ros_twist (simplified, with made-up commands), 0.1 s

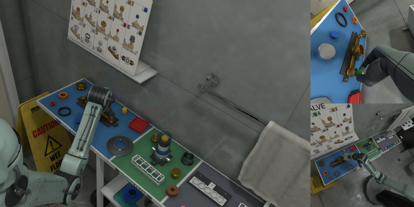R 672 311 74, 48 -17 -86, 33 95 0, 6, tips 20 37 148, 21 70 150, 8 54 76, -14 52 67. Camera 7 -450 988, 61 47 -64, 68 -72 12

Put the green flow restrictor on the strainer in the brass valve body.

twist: {linear: {x: 0.009, y: 0.003, z: -0.030}, angular: {x: 0.00, y: 0.00, z: 0.00}}
gripper: {position: 0.000}
thumb: {thumb_x: 0.000, thumb_y: 0.000, thumb_z: 0.000}
index: {index_x: 0.000, index_y: 0.000, index_z: 0.000}
middle: {middle_x: 0.000, middle_y: 0.000, middle_z: 0.000}
ring: {ring_x: 0.000, ring_y: 0.000, ring_z: 0.000}
